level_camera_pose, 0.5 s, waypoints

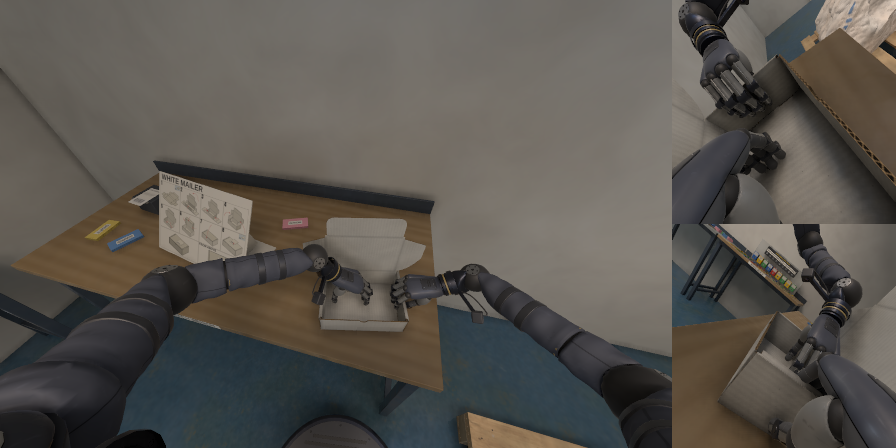R 196 649 326, -40 91 1, -91 -40 2, 6, tips 15 35 124, 20 56 124, 4 56 124, -12 63 120, -27 64 109. L 46 665 352, 0 100 1, -100 0 3, 79, tips 15 1 124, 21 -96 124, 5 -90 123, -13 -94 122, -27 -95 107. Base. Head 6 43. Camera 1481, 0 69 73, 100 0 0
R549662332460591501409460502006t500500500i500500500m500500500r500500500l500500500 L512666338500600501400500503079t500500500i500500500m500500500r500500500l500500500 B500500500 E500500

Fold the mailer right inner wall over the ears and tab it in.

R549664332490600500401490503000t502528488i499487496m500494497r500499500l500498500 L510671338495600500400495503077t500499500i501503501m499497502
